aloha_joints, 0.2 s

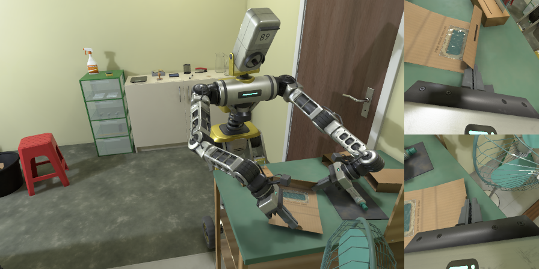R joints 64 17 -42 48 -110 62 -47, 690 -114 48, 46 54 -70, 83 -55 12, 3. L joints 69 10 -48 28 -87 104 -106, 533 87 19, -40 -63 -67, -84 54 0, 1. Torso joints 339. Base. Camera 1185 -507 638, -87 22 -44, 26 96 -4
[1.206, 0.174, -0.831, 0.496, -1.520, 1.820, -1.851, 0.01, 1.121, 0.293, -0.725, 0.845, -1.912, 1.080, -0.826, 0.03, 0.339, 0.000, 0.000, 0.000]

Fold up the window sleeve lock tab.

[1.203, 0.169, -0.834, 0.489, -1.524, 1.812, -1.852, 0.00, 1.109, 0.281, -0.727, 0.808, -1.904, 1.053, -0.861, 0.06, 0.339, 0.000, 0.000, 0.000]
